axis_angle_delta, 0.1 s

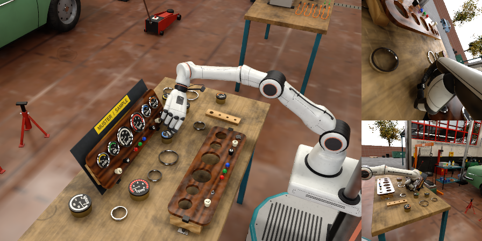R 792 131 6, 33 15 -93, -42 91 0, 13, tips 24 43 154, 24 92 156, 9 62 105, -14 57 94, -30 55 85. Base. Camera 256 1339 1114, 29 -73 -62, -92 -39 3

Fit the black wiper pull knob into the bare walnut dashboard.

gripper: 1.0; thumb: 0.0 0.1 0.0; index: 0.0 -0.5 0.0; middle: 0.0 0.0 0.0; ring: 0.0 0.0 0.0; little: 0.0 0.0 0.0
base: 0.0 0.0 0.0
